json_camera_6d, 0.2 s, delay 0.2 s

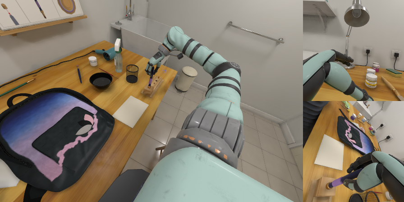R 4 -151 612, -18 63 76, -83 32 -46, 13, tips 13 27 104, 20 52 105, 5 52 105. L -522 444 50, -37 -42 83, 82 28 50, 81, tips 13 10 103, 18 -89 104, 3 -89 105. Base. Head -55 43. Camera 531, 18 -63 -76
{"right": {"position": [0.004, -0.151, 0.612], "rotation": [0.528, 0.710, -0.467, -0.831, 0.317, -0.458], "gripper": 0.013, "thumb": [0.013, 0.027, 0.104], "index": [0.020, 0.052, 0.105], "middle": [0.005, 0.052, 0.105]}, "left": {"position": [-0.522, 0.444, 0.050], "rotation": [0.441, -0.865, -0.239, 0.817, 0.278, 0.505], "gripper": 0.081, "thumb": [0.013, 0.010, 0.103], "index": [0.018, -0.089, 0.104], "middle": [0.003, -0.089, 0.105]}, "base": [0.000, 0.000, 0.000], "head": [-0.960, 0.749]}

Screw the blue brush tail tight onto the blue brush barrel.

{"right": {"position": [0.003, -0.151, 0.612], "rotation": [0.528, 0.710, -0.467, -0.831, 0.316, -0.458], "gripper": 0.000, "thumb": [0.013, 0.029, 0.104], "index": [0.020, 0.048, 0.105], "middle": [0.005, 0.047, 0.105]}, "left": {"position": [-0.523, 0.444, 0.051], "rotation": [0.442, -0.865, -0.239, 0.817, 0.278, 0.505], "gripper": 0.081, "thumb": [0.013, 0.010, 0.103], "index": [0.018, -0.089, 0.104], "middle": [0.003, -0.089, 0.105]}, "base": [0.000, 0.000, 0.000], "head": [-0.959, 0.748]}
